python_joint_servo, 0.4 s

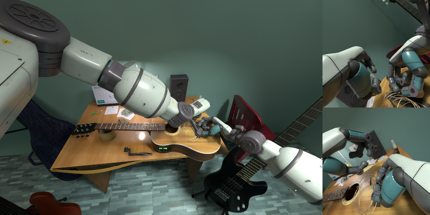R joints 22 61 -12 117 69 -21 60, 646 -265 108, 23 86 -45, 96 -27 -3, 3, tips 24 41 134, 27 75 136, 9 55 93. L joints 134 7 -127 108 -3 -43 109, 692 -277 181, 46 -29 -84, -43 75 -50, 5, tips 24 -40 133, 27 -76 135, 8 -54 93. Torso joints 425. Base. Head -6 40. Camera 225 -9 637, 76 -8 -64, -10 -99 0
right.servo_j([0.381, 1.057, -0.216, 2.046, 1.198, -0.360, 1.045])
right.gripper.move(0.003)
right.move_thumb(0.024, 0.041, 0.134)
right.move_index(0.027, 0.075, 0.136)
right.move_middle(0.009, 0.055, 0.093)
left.servo_j([2.330, 0.120, -2.220, 1.876, -0.053, -0.746, 1.902])
left.gripper.move(0.005)
left.move_thumb(0.024, -0.040, 0.133)
left.move_index(0.027, -0.076, 0.135)
left.move_middle(0.008, -0.054, 0.093)
torso.move(0.425)
base.move(0.000, 0.000, 0.000)
head.move(-0.100, 0.700)

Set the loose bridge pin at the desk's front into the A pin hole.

right.gripper.move(0.000)
right.move_thumb(0.024, 0.045, 0.134)
right.move_index(0.027, 0.070, 0.136)
right.move_middle(0.009, 0.054, 0.092)
left.gripper.move(0.004)
left.move_thumb(0.024, -0.041, 0.133)
head.move(-0.101, 0.700)
